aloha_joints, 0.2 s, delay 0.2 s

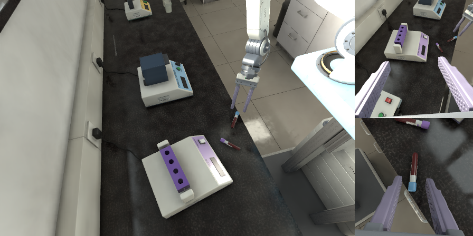R joints 65 61 135 86 31 -28, 476 -309 852, 35 46 -82, 79 -61 0, 39. L joints 47 6 134 53 77 38, 559 207 1199, 35 -75 -55, -91 -42 0, 80. Torso joints 812. Camera 756 95 1485, -3 -56 -83, -97 22 -12
[0.813, 0.100, 2.346, 0.918, 1.340, 0.662, 1.00, 1.132, 1.062, 2.353, 1.508, 0.540, -0.487, 0.49, 0.812]

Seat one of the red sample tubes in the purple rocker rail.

[0.813, 0.100, 2.346, 0.918, 1.340, 0.662, 1.00, 1.131, 1.092, 2.339, 1.540, 0.538, -0.520, 0.49, 0.812]
